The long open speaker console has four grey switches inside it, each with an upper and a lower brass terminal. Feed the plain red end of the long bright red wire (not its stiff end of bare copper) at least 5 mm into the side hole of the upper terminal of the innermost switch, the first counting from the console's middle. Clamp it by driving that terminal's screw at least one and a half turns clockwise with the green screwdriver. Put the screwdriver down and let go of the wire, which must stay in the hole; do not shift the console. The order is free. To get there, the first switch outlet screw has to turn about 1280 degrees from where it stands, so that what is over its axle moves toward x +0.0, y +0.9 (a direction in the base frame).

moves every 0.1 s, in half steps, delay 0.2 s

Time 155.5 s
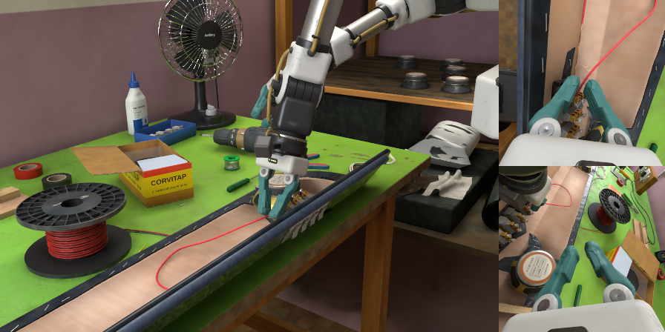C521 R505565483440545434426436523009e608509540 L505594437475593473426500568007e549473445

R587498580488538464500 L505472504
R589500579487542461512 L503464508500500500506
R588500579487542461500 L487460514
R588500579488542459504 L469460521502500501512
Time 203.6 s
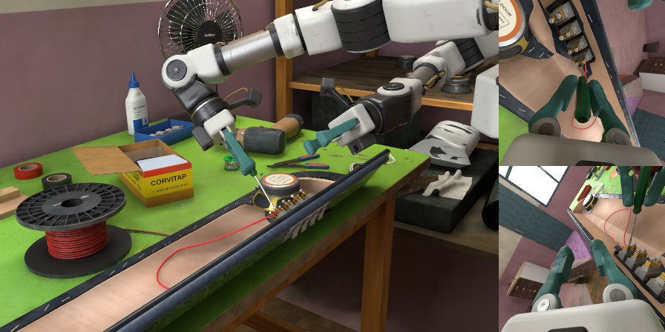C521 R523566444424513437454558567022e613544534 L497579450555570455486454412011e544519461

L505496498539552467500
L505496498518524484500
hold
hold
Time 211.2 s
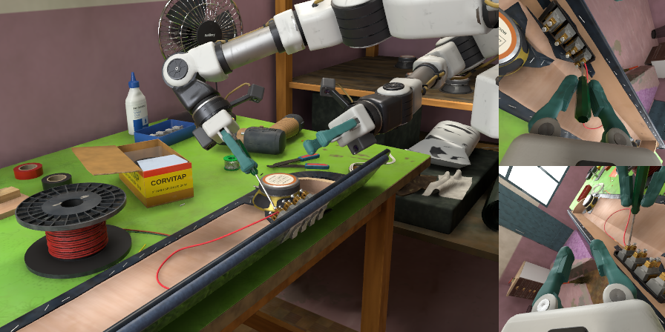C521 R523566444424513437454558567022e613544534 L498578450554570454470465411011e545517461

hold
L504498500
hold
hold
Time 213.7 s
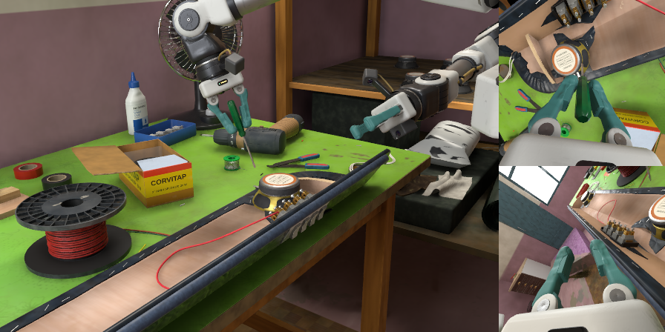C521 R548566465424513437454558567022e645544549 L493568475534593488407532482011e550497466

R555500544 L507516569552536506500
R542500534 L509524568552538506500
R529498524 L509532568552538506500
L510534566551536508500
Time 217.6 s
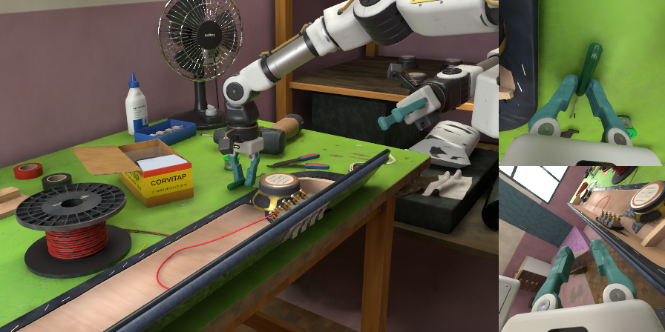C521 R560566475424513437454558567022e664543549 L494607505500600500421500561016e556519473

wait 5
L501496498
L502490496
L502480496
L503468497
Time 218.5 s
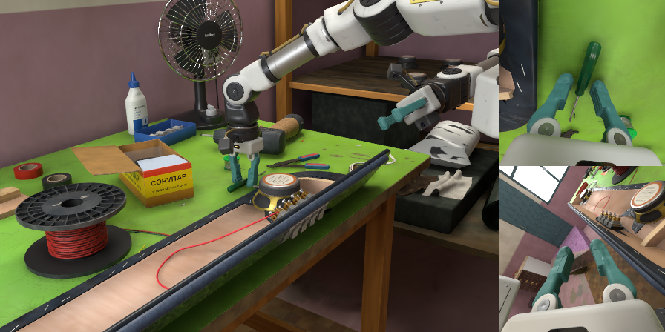C521 R560566475424513437454558567022e664543549 L493607505499600499421500561023e556518473

L506454496500500500503
L510438492
L518424484500500500510
L528410477
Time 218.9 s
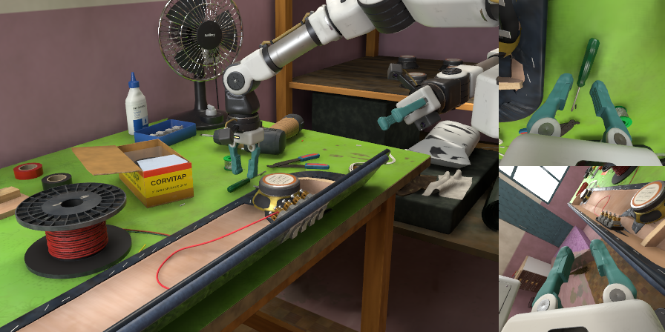C521 R560566475424513437454558567022e664543549 L494599504499600500421500561023e559511475

L533406475501500498513
L533406475
L528422477
L519444482498500499500
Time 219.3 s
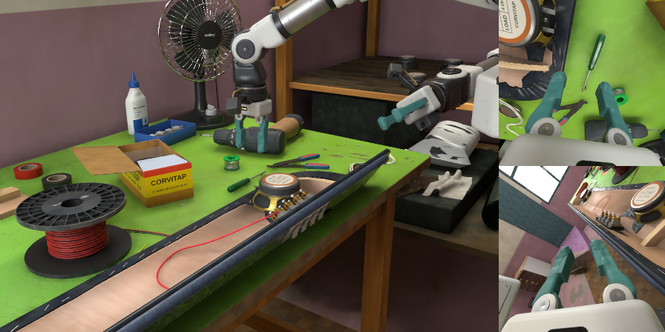C521 R560566475424513437454558567022e664543549 L499582500499600500421499561039e566494477

L511468490
hold
hold
hold
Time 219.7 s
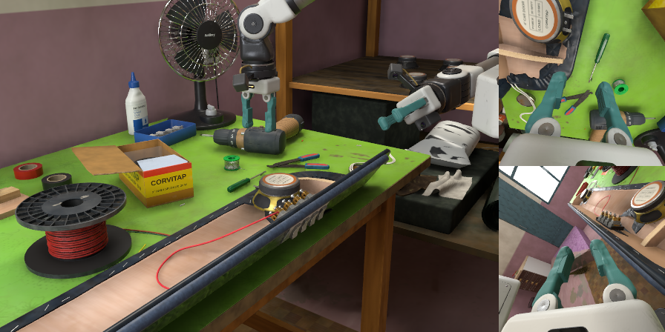C521 R560566475424513437454558567022e664543549 L502575498500600500421500561039e570488476

L502498496
hold
hold
hold
hold
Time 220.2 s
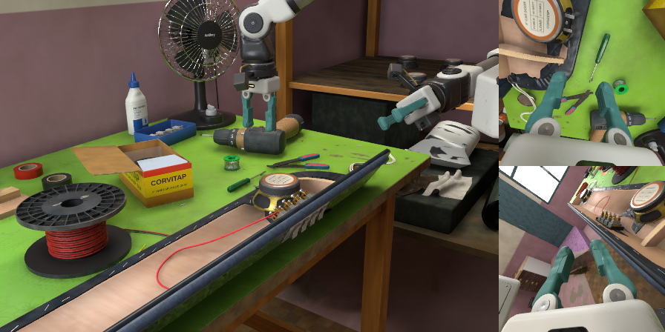C521 R560566475424513437454558567022e664543549 L502575498500600500421500561039e570488476

L498500499
L496500498
hold
hold
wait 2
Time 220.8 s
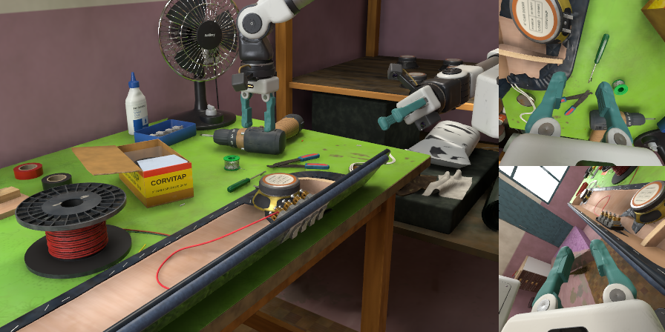C521 R560566475424513437454558567022e664543549 L501575498500600499421500561039e569489476

hold
hold
hold
hold
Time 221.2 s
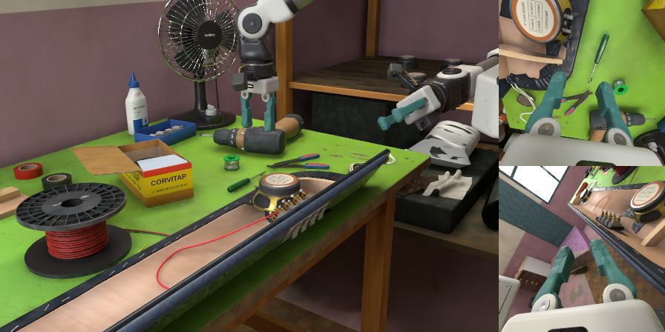C521 R560566475424513437454558567022e664543549 L501575498500600500421500561039e569489476

hold
hold
hold
hold
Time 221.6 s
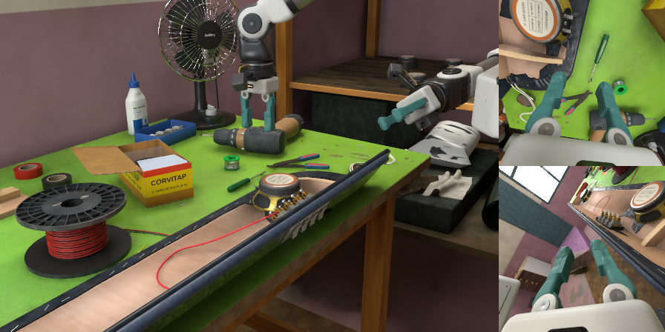C521 R560566475424513437454558567022e664543549 L501575498500600500421500561039e569489476

done
